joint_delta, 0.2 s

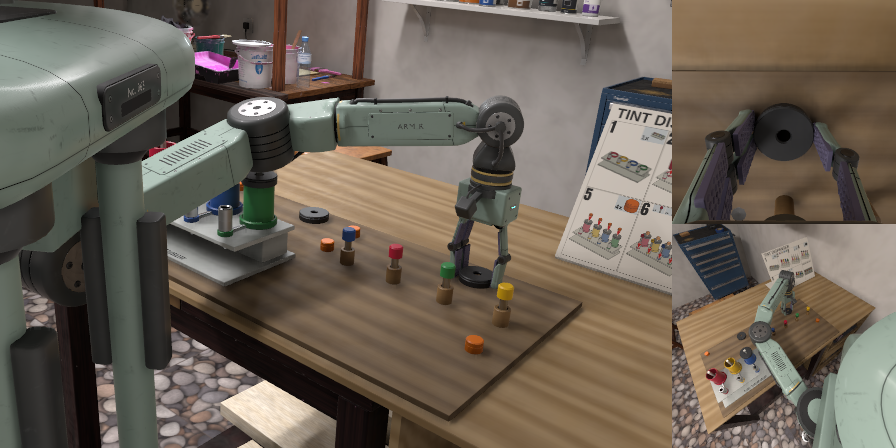R joints 29 105 90 66 -104 -96 -60, 516 -556 28, 0 0 -100, -57 -82 0, 56. Torso joints 597. Base. Camera -534 -393 498, 93 6 -36, 9 -99 6

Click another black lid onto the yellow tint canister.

R499503497499498496500490 B500500500
